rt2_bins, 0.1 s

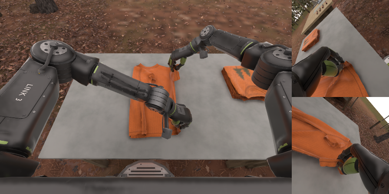R 620 -163 86, -1 1 -100, 21 98 1, 0, tips 16 45 122, 22 58 126, 4 56 124, -13 50 122, -28 53 109. L 306 -139 48, 0 1 -100, -7 100 1, 0, tips 16 -49 121, 23 -60 126, 3 -52 124, -12 -50 122, -28 -52 110. Base. Head 0 55. Camera 96 -2 568, 57 0 -82, 0 -100 0

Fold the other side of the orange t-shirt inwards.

0 128 135 131 128 128 128 255 128 128 128 128 128 128 128 128 128 128 128 128 128 128 128 128 131 129 128 128 128 255 128 128 128 128 128 128 128 128 128 128 128 128 128 128 128 128 128 128 128 128
